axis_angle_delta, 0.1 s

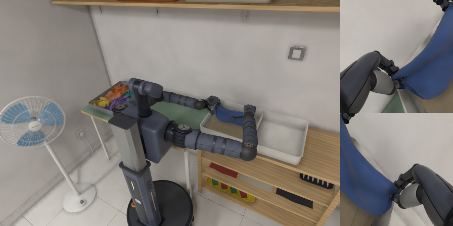R 616 -426 918, 55 -1 -84, 78 35 51, 1, tips 15 37 124, 20 54 125, 4 53 125, -12 48 122, -27 50 109. L 616 -198 917, 55 -1 -84, -77 38 -51, 3, tips 19 -38 124, 22 -57 126, 4 -55 126, -13 -49 122, -27 -51 109. Base. Camera -640 -687 1880, 64 48 -60, 54 -84 -9

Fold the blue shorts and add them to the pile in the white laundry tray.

right position: -1.4 0.0 -1.5; rotation: 0.01 0.90 0.45 2.2; gripper: 0.0; thumb: 0.1 1.3 -0.5; index: 0.0 -0.7 -0.3; middle: 0.1 -0.3 -0.1; ring: 0.0 0.1 0.0; little: 0.0 0.1 0.0
left position: -1.4 0.0 -1.4; rotation: 0.24 0.94 -0.23 2.1; gripper: 0.0; thumb: -0.2 -1.4 -0.5; index: -0.1 1.1 -0.4; middle: 0.0 0.4 -0.2; ring: 0.0 0.1 0.0; little: 0.0 0.0 0.0
base: 0.0 0.0 0.0
